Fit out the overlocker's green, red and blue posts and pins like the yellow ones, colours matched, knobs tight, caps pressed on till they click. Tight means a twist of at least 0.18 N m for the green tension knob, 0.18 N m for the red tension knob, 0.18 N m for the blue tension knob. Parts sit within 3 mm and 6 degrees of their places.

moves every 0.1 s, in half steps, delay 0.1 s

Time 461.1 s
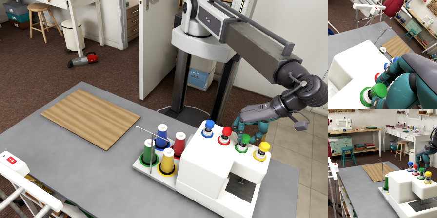C541 R571633372500600500406500534022t514526622i523563623m506563623r492528565l484531557e592583391

R496500499500500500500
Rt503510497i499496499m500495498
Rt501503500i500499500m500498500r500500499l500500501
R498500498500494500500t500499500i500501500m500501500r500500501l500501500
R498500498500472500500r499500500l501500500
R498500498500446500500i500501500m500501500r500500499l501500500
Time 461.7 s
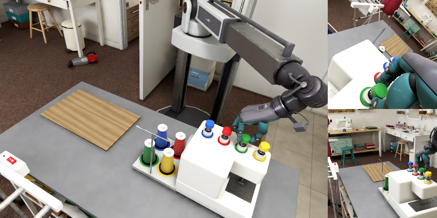C541 R571633372500600500405500533024t513525622i523564623m506563623r492528565l483531557e592583391

R498500498500420500500t500499500i500501500m500501500r500500499
R500500498500402500500t500497500i500503500m500503500
R500498500498394500500t500494499i500509500m500508499r500500503l499500502
R500498500498392500500t501496500i500508500m500507500l499500508
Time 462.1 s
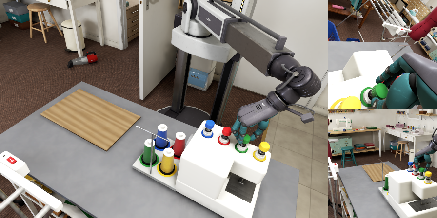C541 R571633371500600501404501471029t514522622i523566623m506567623r492528565l484531556e589583410

R500498500498392500500t501499500r499502507l499500506
R500500500498392500500t501502500r499501506l500501509
R500500502498392498500t501503500r499501505l500501505
R500498502498392498500i500499500r500501504l500501504
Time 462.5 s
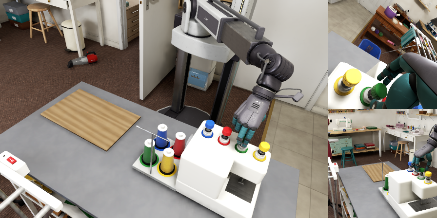C541 R571633371499600501453501411037t514520622i523573623m506572623r492529573l482531565e575584423

R498498500498392498500r500501503l500501502
R498500500498392498500t500501500l500501502
R498500500500392498500r500501502l500500504
R498500500500392498500
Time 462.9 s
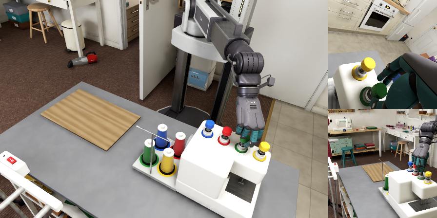C541 R572633372499600500530500405035t515522622i523572623m506573623r492530577l482532568e558584421

R496500501500390498500l500500502
R496500503500394498500
R498498502502408498500
R498498500502428498500
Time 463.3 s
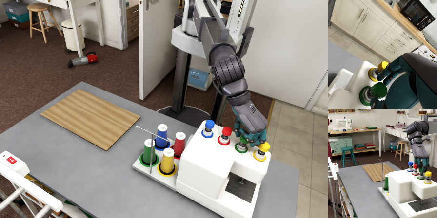C541 R572633372499600499588500452035t515522622i523572623m506573623r492531578l482532570e547584406

R498498500502460498500
hold
R498500502502498500500
R498500500
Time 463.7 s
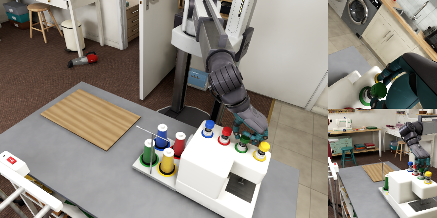C541 R572633372500600499597500476035t515522622i523572623m506573623r492531578l482532570e545584401

Rt500502500i500496500m500497500
Rt500505500i500493500m500494500
Ri500492500
Rt500505500i500492499m500494500
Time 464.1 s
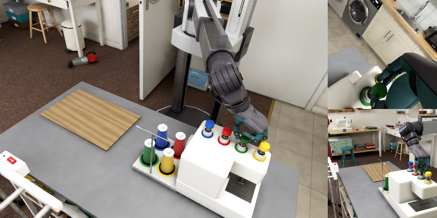C541 R572633372500600499597500476030t515524622i523569623m506570623r492531578l482532570e545584401

Rt500499500i500493499m500494500
Ri500498500m500494500
Rt500504499i500498500m500499499
Rt501511497i499497499m500498498r500500498l501500499
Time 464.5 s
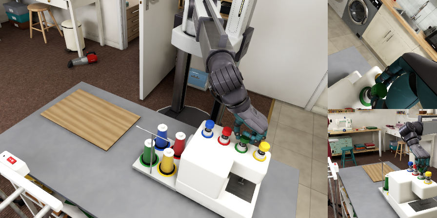C541 R572633372500600499597500476025t515524622i524564623m506564624r492531578l482532570e546584401

Rt501514497i499495499m500496498r500499496l501499496
Rt501510497m500496498l502499496
R498498500500504500500t501509498r500499496l502499496
R498498500502526498500r500499496l502500496
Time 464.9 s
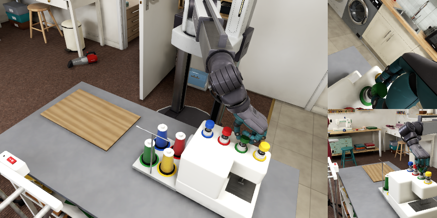C541 R572633372500600499597500475023t515527622i524564623m506564623r492530575l483531566e545584401

R498498498500552498500r500499496l501499496
R498498498500580500500r500499496l501499496
R498498498500598500500r500499496l500500497
R498498498500606500500t502510498i499494499r500499496
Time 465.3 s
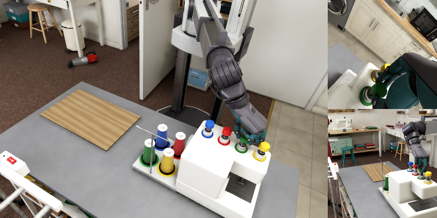C541 R572633372500600501577500436023t514526622i524564623m506564622r492529571l484530561e550584413

R498498498498608500500t502511497m500496499r500499496l500500498
R498498498498608500500t503512497i499493499m500495499r500499496l500500498
R498498498498608500500t503513496r500500496
R498498498500608500500m500495498l500501499
